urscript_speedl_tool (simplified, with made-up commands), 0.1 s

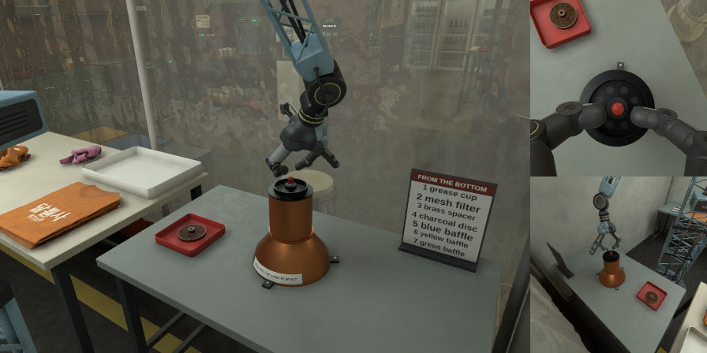R 55 398 900, -23 89 39, 86 0 51, 25, tips 0 -25 158, 30 124 157, 0 23 160, -30 125 157. Camera 693, -1 42 91, 100 3 0

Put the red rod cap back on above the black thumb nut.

speedl(in_tool([0.003, -0.005, -0.002, 0.02, -0.88, -0.02]), a=5)
rq_move(212)
set_thumb([0.000, 0.000, 0.000])
set_index([0.000, 0.000, 0.000])
set_middle([0.000, 0.000, 0.000])
set_ring([0.000, 0.000, 0.000])
